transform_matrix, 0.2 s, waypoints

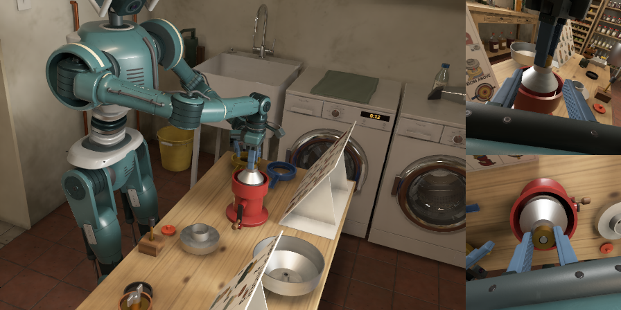R 467 95 206, 0 0 -100, 7 -100 0, 31. L 428 168 200, 47 -88 -10, -88 -47 0, 60. Base. Camera 840 -1184 914, -29 84 -46, 93 36 7
right matrix: 0.998 0.070 0.000 0.467 0.070 -0.998 0.003 0.095 0.000 -0.003 -1.000 0.206; gripper: 0.031
left matrix: 0.046 -0.883 0.468 0.428 -0.087 -0.470 -0.878 0.168 0.995 0.000 -0.099 0.200; gripper: 0.060
base: 0.000 0.000 0.000

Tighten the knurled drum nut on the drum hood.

right matrix: 0.921 -0.390 0.001 0.467 -0.390 -0.921 0.002 0.095 0.000 -0.003 -1.000 0.204; gripper: 0.021
left matrix: 0.047 -0.883 0.468 0.428 -0.087 -0.470 -0.878 0.168 0.995 0.000 -0.099 0.200
